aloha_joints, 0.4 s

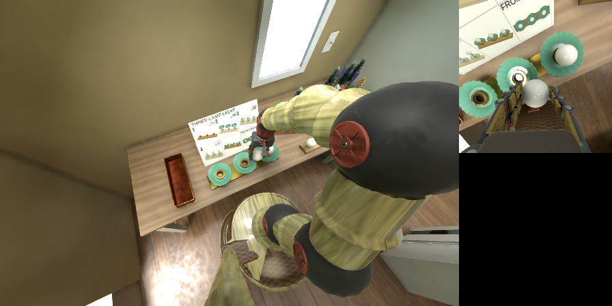R joints 7 -16 35 123 -2 37 6, 370 -46 192, 1 -2 -100, -19 -98 2, 56. Torso joints 248. Base. Camera 37 177 901, 47 -10 -88, -21 -98 0
[0.122, -0.279, 0.618, 2.142, -0.030, 0.650, 0.098, 0.42, 0.248, 0.000, 0.000, 0.000]

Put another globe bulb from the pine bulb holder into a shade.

[-0.023, -0.217, 0.650, 2.103, 0.002, 0.595, 0.058, 0.39, 0.248, 0.000, 0.000, 0.000]
